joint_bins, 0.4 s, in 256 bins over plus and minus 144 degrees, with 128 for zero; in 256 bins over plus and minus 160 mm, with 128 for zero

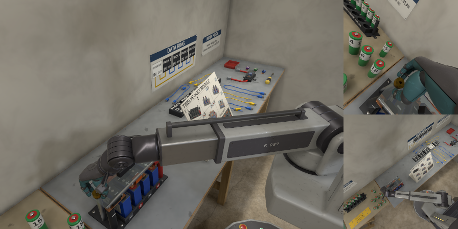R joints -45 91 132 -21 -60 36, 587 472 153, -1 -1 -100, 97 25 -1, 34, tips 15 23 122, 23 72 123, 6 72 123, -8 31 74, -18 31 67. Torso joints 698. Base. Camera 128 723 762, 46 -69 -55, -83 -55 0

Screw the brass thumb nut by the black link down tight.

135 128 138 162 127 70 93 128 128 128 128 128 128 128 128 128 128 128 131 128 129 130 128 128 128 128
